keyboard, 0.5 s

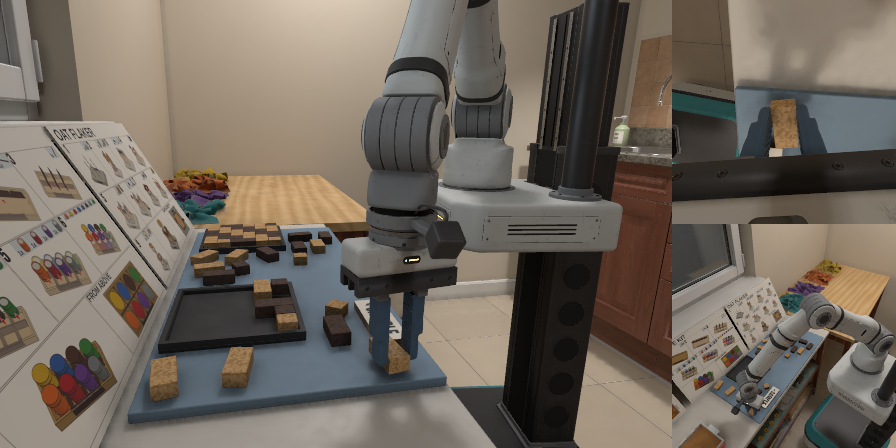R 65 237 424, -1 100 0, -93 -1 -36, 24. Camera 278, 0 23 97, 100 -1 0

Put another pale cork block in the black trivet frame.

> a37 r32 w42 e2 x24
